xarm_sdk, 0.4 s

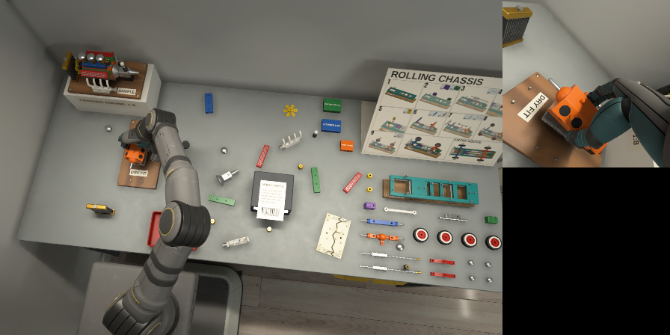R 517 128 85, -1 2 -100, 5 100 2, 49, tips 13 12 104, 17 75 107, 4 72 105. Base. Camera 143 -255 1153, 31 3 -95, 11 -99 0
arm.set_servo_cartesian([516.9, 127.6, 84.8, 178.8, -0.7, 177.1])
arm.set_gripper_position(512)
arm.move_thumb(12.8, 12.5, 104.2)
arm.move_index(16.5, 75.3, 106.6)
arm.move_middle(3.7, 72.0, 105.4)
base.move(0.0, 0.0, 0.0)

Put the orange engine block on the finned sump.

arm.set_servo_cartesian([519.6, 132.6, 72.0, 178.3, 0.4, 182.7])
arm.set_gripper_position(357)
arm.move_thumb(12.8, 26.9, 102.1)
arm.move_index(16.3, 72.3, 106.8)
arm.move_middle(4.2, 58.9, 103.3)
base.move(0.1, -0.1, 0.0)
